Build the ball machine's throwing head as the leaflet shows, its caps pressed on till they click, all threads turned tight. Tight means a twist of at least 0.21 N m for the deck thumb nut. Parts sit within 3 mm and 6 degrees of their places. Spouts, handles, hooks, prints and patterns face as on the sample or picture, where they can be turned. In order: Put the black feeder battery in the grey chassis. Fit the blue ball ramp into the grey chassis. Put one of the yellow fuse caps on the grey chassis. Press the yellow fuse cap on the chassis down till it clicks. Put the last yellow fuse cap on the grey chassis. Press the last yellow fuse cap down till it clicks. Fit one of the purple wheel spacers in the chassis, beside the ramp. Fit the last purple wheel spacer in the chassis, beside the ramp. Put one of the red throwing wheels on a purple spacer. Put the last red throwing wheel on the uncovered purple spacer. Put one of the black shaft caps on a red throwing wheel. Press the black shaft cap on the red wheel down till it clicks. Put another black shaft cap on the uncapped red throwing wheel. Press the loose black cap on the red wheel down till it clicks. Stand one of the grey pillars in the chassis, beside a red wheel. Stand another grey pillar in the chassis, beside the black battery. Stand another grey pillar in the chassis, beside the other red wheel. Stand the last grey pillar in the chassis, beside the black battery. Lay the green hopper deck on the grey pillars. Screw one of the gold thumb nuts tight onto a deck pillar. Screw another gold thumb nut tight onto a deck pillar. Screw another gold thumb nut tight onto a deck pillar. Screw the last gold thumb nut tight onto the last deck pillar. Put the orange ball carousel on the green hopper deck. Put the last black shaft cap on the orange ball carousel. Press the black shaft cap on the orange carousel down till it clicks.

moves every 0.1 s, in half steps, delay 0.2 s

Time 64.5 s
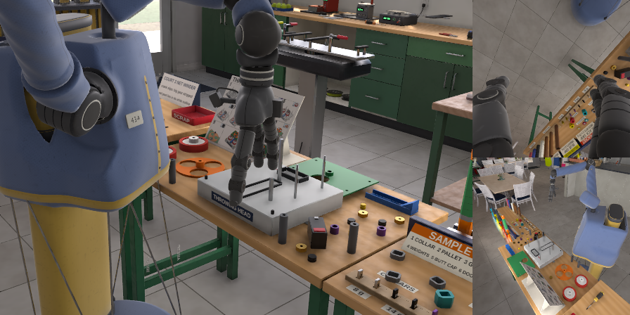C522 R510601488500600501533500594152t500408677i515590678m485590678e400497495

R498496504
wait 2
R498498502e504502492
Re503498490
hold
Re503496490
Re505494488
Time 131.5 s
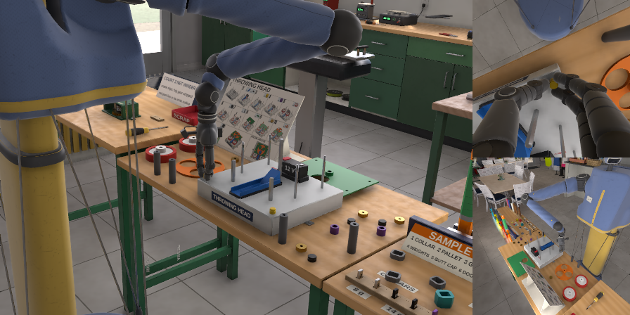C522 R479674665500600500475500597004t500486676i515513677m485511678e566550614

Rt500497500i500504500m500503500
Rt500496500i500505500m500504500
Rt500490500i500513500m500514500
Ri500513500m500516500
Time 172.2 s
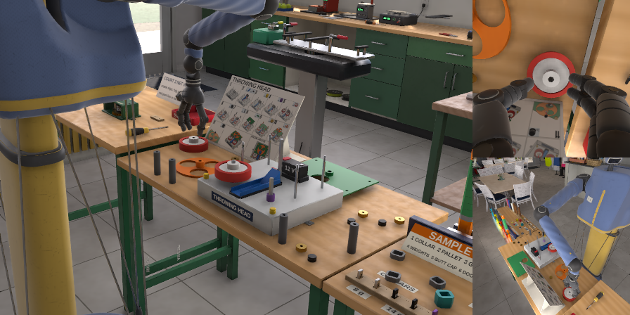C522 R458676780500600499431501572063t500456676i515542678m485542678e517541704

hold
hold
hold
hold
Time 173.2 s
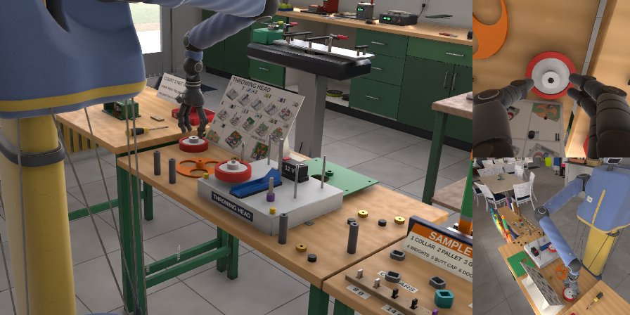C522 R458676779500600500431500572063t500456676i515542678m485542678e518541703

R504524496t500512500i500488500m500488500
R504532496m500488500
R500528500t500512500i500488500m500488500
R498518500t500504500i500498500m500497500
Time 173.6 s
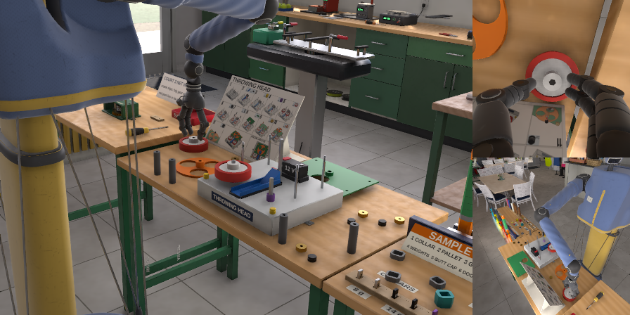C522 R459681778500600500431500572046t500465676i515533678m485534678e518544703

R498508500t500507499i500495499m500494499
Rt500502500i500497500m500497500
Rt500504500i500496500m500495500
Ri500498500m500497500
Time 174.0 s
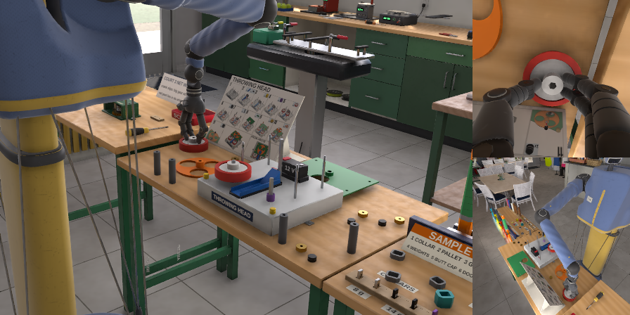C522 R459683779500600500431500572033t500472676i515527678m485527678e517546703

Rt500515495i500489497m500489497
Rt500526489i500481493m500480493
Rt500527488i500479492m500479492
Rt500526489i500479493m500479493
Ri500480493
R498494498t500525490
R498476498m500480493
R500452498
R502422494e520448497
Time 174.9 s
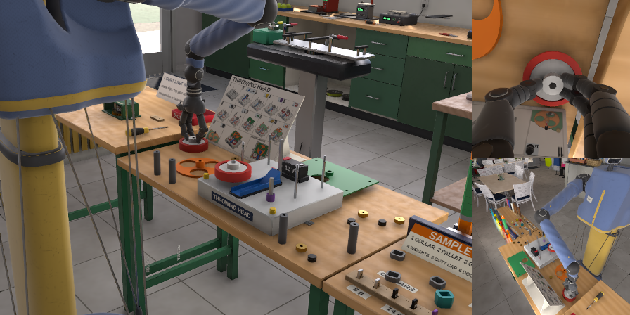C522 R459682778500600500431500572029t500474676i515526677m485526678e517545702

R503400486e529434490
R512390471e541432478
R520394457e550434465
R528408438e557436455
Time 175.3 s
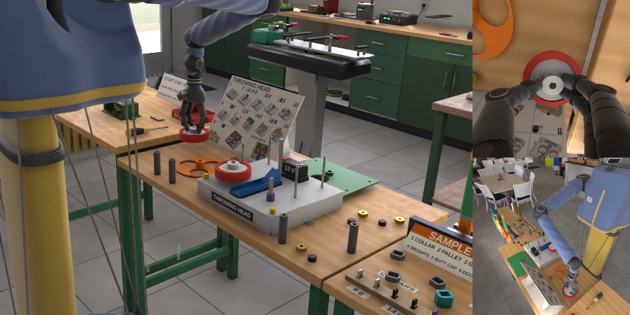C522 R460667777501600500431500572029t500474676i515526677m485526678e524533700

R534424424498498502500e565448440
R541442411e568462430
R545456405e568468424
R544474399e564478422
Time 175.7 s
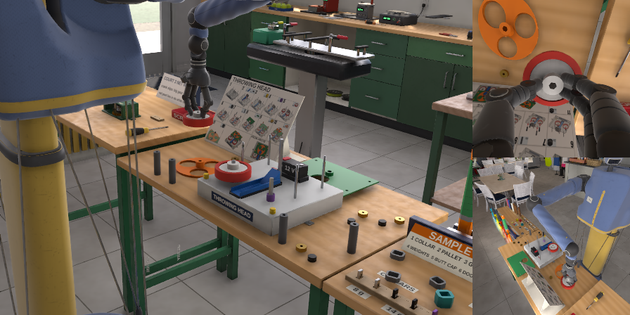C522 R468648761500600501430499572029t500474676i515526677m485526678e537521688

R546474399498498500500e563478418
R546476399e561480414
R546480397t500524491i500481494e559484410
R546474399e553478407
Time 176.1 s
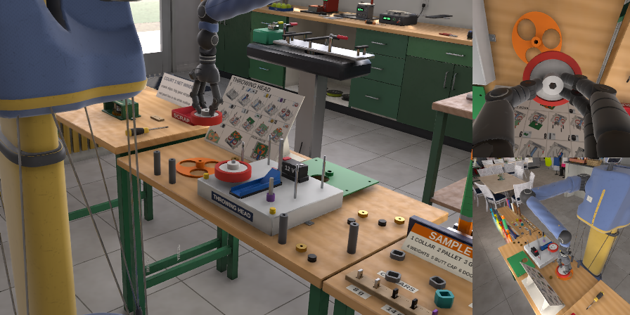C522 R476644742500600501430500571029t500474676i515526677m485526678e550517670

R544480399498498500500e549482405
R544478401e546480401
R544478401t500523491m500481494e542482397
R546476401e540482390
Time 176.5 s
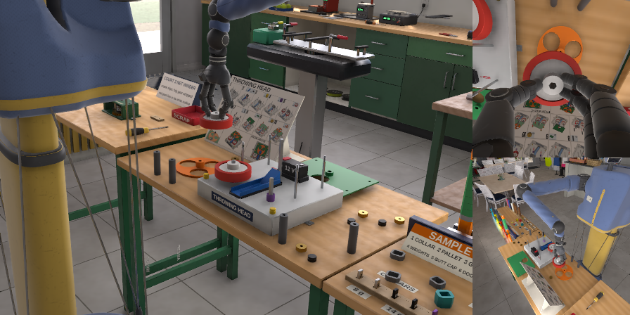C522 R486640721500600501429500570029t500474676i515526677m485526678e560513650

R544478399498498500500e535482386
R546476399i500482494e531482380
R544476401t500522491m500482494e527482376
R544478401e521486373
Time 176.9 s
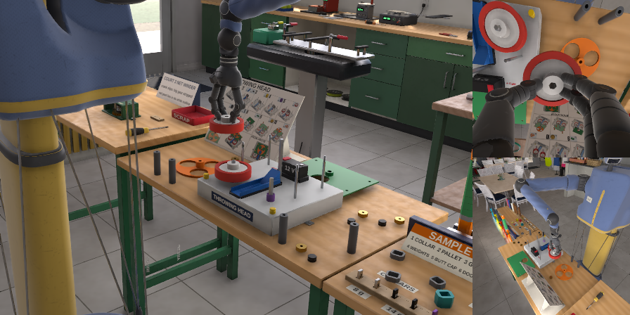C522 R496636700500600501428499570029t500474676i515526677m485526678e568508627

R546476401e516480365
R546476401500498500500e508482359
R544478401e500486360
R544478399e492490356
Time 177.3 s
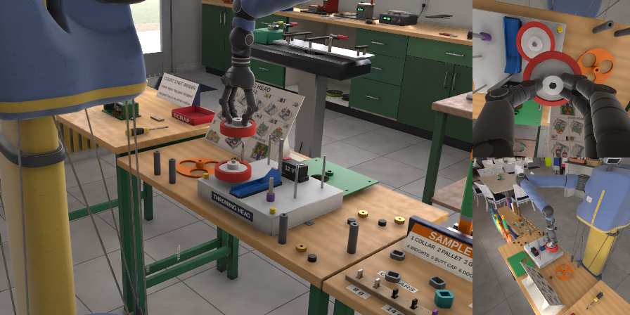C522 R508631676500600501428499569029t500474676i515526677m485526678e571505599

R544476401e485488351
R546478399498498500500
R544480401
R544492401
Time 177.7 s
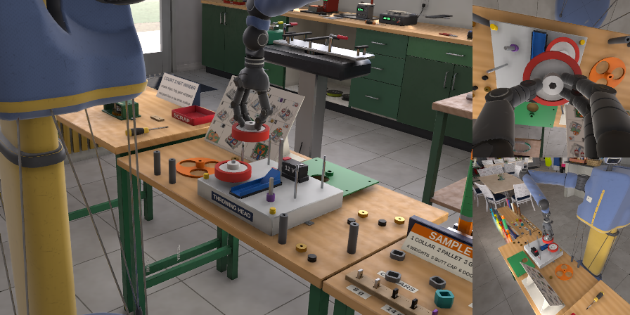C522 R516628658499600501427499569029t500474676i515526677m485526678e568502568

R545510403498500498500e456522362
R539538414e459528382
R530560432e467538414
R519570455e481538453
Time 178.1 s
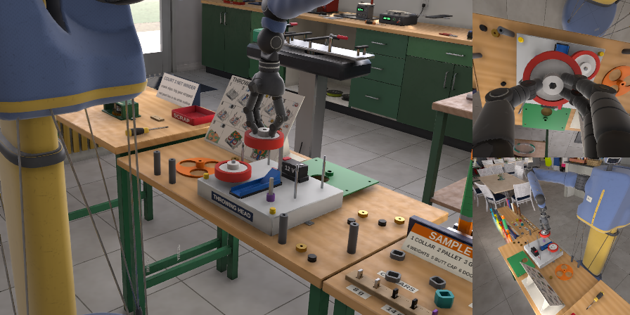C522 R527631635499600501427499568029t500474676i515526677m485526678e560507540

R509570477
R502554494500498498500
R498534500
R496512500
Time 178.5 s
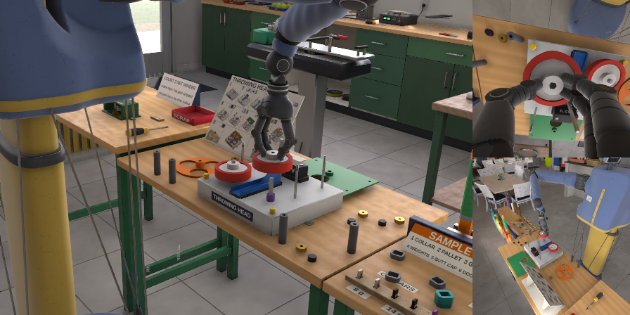C522 R530644629499600500427500568029t500474676i515526677m485526678e558514536

hold
R496494500
hold
hold
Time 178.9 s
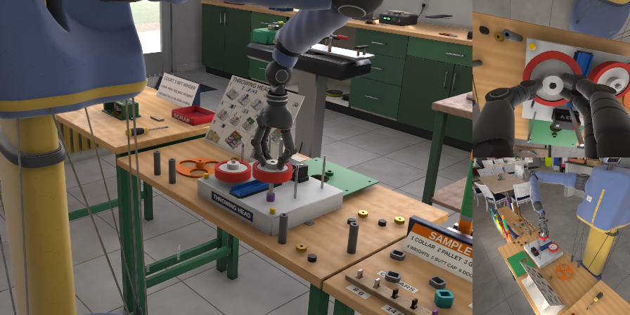C522 R530648628500600500426500567029t500474676i515526677m485526678e558515536

hold
R496494502
R496494504
hold
